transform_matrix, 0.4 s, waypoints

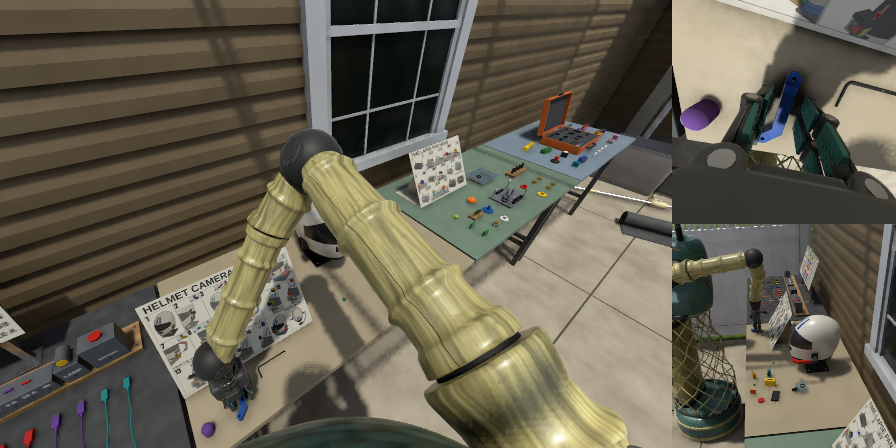R 449 172 848, 1 -1 -100, 29 -96 1, 37. Base. Head -15 40. Camera 133 -22 1684, 74 -20 -64, -26 -97 0
matrix: 0.957 0.290 0.006 0.449 0.290 -0.957 -0.009 0.172 0.003 0.010 -1.000 0.848; gripper: 0.037
base: 0.000 0.000 0.000
head: -0.258 0.699

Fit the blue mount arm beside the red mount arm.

matrix: 0.957 0.290 0.007 0.449 0.290 -0.957 -0.008 0.172 0.004 0.010 -1.000 0.833
